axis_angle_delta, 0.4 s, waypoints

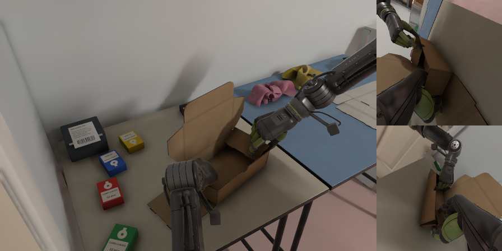R 506 -14 55, 29 13 -95, 12 98 17, 24, tips 16 21 124, 15 76 125, 6 44 72, -9 40 63, -21 39 57. L 530 199 1, 48 8 -87, -14 99 2, 0, tips 10 -33 109, 20 -46 105, 6 -46 63, -10 -43 53, -22 -42 50. Base. Camera 70 495 616, 69 -42 -59, -54 -84 -3

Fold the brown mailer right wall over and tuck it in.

right position: 0.6 0.2 -0.2; rotation: -0.16 0.64 0.75 10.6; gripper: 0.7; thumb: 0.0 0.5 0.0; index: 0.1 -0.6 0.0; middle: 0.0 0.0 -0.2; ring: -0.1 0.0 -0.1; little: 0.0 0.1 -0.1
left position: -0.3 0.1 -1.9; rotation: -0.32 0.95 -0.04 2.7; thumb: 1.0 -2.2 -1.4; index: 0.3 1.1 -0.9; middle: 0.0 0.1 0.0; ring: -0.1 0.0 0.2; little: 0.1 0.1 0.1
base: 0.0 0.0 0.0
